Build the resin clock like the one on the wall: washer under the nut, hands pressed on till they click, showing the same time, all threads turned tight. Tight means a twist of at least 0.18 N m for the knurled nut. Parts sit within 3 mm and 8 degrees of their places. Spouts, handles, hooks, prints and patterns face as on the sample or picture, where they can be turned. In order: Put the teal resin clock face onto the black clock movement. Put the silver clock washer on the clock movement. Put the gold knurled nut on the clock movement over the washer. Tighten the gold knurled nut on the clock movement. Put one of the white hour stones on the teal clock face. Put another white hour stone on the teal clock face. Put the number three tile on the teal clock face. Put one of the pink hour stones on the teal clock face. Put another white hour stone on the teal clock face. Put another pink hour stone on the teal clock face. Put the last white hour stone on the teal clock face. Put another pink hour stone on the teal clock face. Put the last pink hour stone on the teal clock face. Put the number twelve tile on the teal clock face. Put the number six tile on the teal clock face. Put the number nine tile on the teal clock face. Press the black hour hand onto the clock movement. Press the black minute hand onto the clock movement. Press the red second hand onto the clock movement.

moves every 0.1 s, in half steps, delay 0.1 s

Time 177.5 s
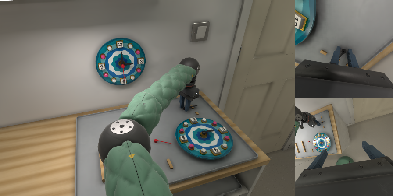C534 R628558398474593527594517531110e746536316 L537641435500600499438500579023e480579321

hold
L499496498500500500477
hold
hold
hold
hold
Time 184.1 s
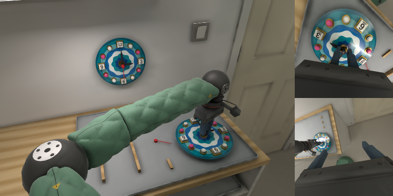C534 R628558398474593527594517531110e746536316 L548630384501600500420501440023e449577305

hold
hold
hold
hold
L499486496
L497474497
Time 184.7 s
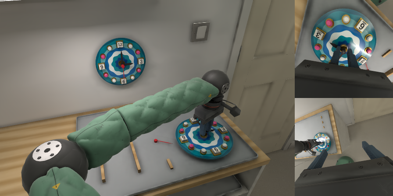C534 R628558398474593527594517531110e746536316 L548630384501600500420501440023e449577305

L480464496500496500500
L457460496500490500500
L435468496500480500500
L420484496500472500500
L414494494500466500500
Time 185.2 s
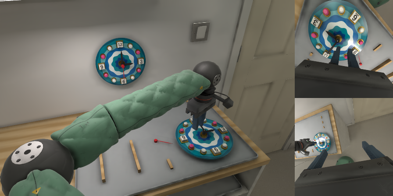C534 R628558398474593527594517531110e746536316 L535622384501600500429500429023e441573299

L416500494500466500500
L418504495499466502500
L416510494501466502500
L420516496502466501500
L423524494500466500500
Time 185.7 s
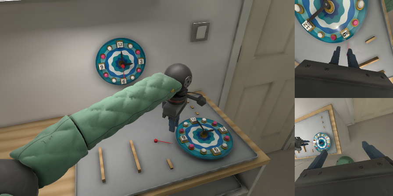C534 R628558398474593527594517531110e746536316 L515624383500600500452500412023e431574290

L431536495500470500500
L447542495500478500500
L470536497500488500500
L486524498
L497512497
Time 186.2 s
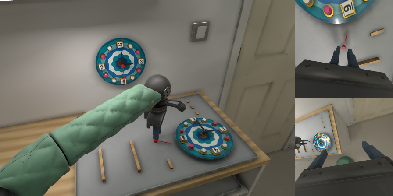C534 R628558398474593527594517531110e746536316 L501634383500600500471500404023e424579282

hold
hold
hold
L499508498500498500500
L499520498
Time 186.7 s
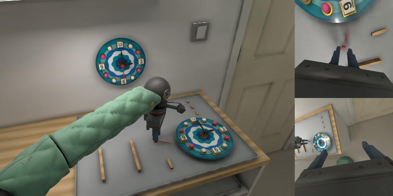C534 R628558398474593527594517531110e746536316 L501635383500600500471500404023e424580282

L501524498
L501518498
L499512498
L499506498
L499502498
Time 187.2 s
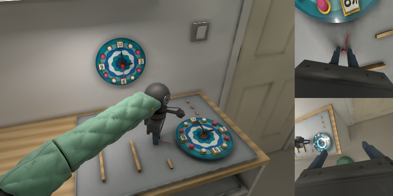C534 R628558398474593527594517531110e746536316 L501641383500600500472500404023e424583282

L499500498
L499498498500500500477
hold
hold
hold
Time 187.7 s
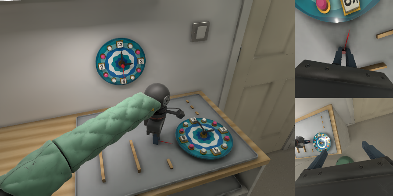C534 R628558398474593527594517531110e746536316 L501641383500600500472500404013e424583282

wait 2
L501490498
L501482498
L507466498500504500500
L516456496500512500500
L538446498500528500500
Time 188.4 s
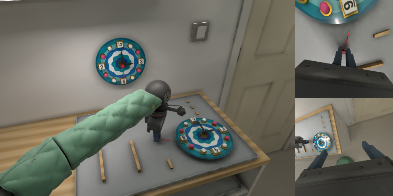C534 R628558398474593527594517531110e746536316 L502637383500600500470500405013e424582283

L559448498500544500500
L579454500500558500500
L591464501500566500500
L599474502500566500500
L602482500500566500500e561490555
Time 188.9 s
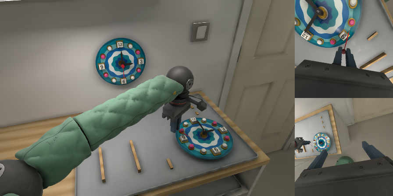C534 R629558398474593527594517531110e746536316 L525625384500600500424500435013e435575294

L594488500501562498500e558490550
L584492499501554498500e558502546
L569498499501538498500e553508540
L552502499500520500500
L532508497500508500500
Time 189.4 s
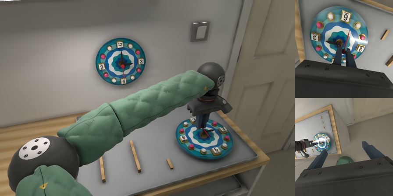C534 R628558398474593527594517531110e746535317 L544624384500600500405500470013e446573303

L515504498
L505504497
hold
hold
hold
hold
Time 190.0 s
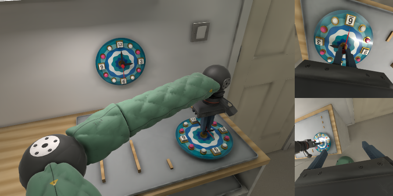C534 R628558398474593527594517531110e746536316 L548626384500600500404500472013e449574305

L499500498502502501500
L499506498
L499508498
L499506498
L501502498
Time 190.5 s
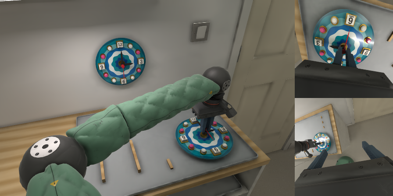C534 R628558398474593527594517531110e746536316 L548628384500600500404500473013e449575305

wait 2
L499502498
L499506498500498500500
L499510498
L499514498
L499518498
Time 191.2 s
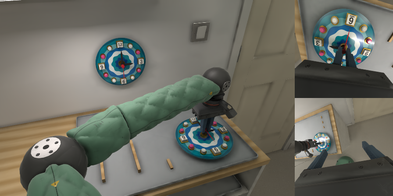C534 R628558398474593528594517531110e746536316 L548628384500600500404500472013e449575305

L499520498
hold
hold
hold
L499516498
